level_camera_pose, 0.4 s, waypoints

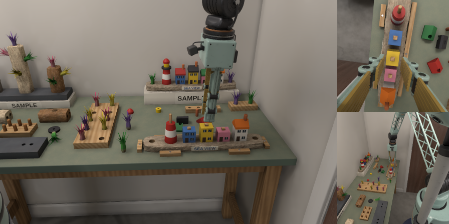R 128 408 787, -6 100 0, -4 0 100, 41. Base. Camera 544, 0 46 89, 100 1 0
R532602447494600500496500600041 B500500500

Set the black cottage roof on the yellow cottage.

R532609447493600500496500600054
